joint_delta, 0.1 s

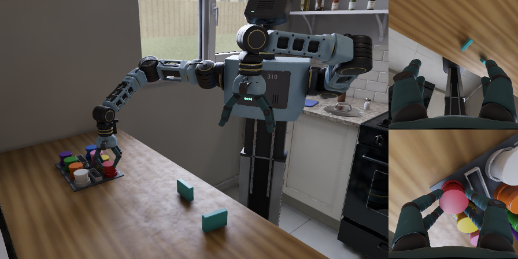R joints 56 98 -86 88 95 -60 50, 319 -598 62, 0 -1 -100, 48 -88 1, 36, tips 19 -25 129, 19 27 131, -19 28 131, -19 -26 130. L joints 118 13 -97 73 -64 97 -29, 485 19 378, 0 0 -100, 0 -100 0, 112, tips 19 66 131, 19 -66 131, -19 -66 131, -19 66 131. Torso joints 816. Base. Camera 1255 165 648, -87 -34 -35, -36 93 0

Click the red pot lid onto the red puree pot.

R492486490483504517494485t499530487i501452470m501453472r501547471 L499494499492500501498500 B500500500
